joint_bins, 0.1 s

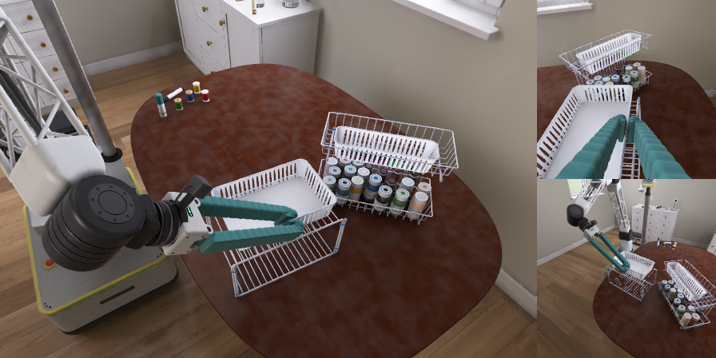R joints -10 26 92 55 69 -95, 840 465 202, -8 77 -64, 98 -6 -19, 1. Torso joints 174. Camera 1194 199 802, -59 36 -72, 53 85 0

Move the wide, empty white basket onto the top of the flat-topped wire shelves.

128 128 128 128 128 128 33 128
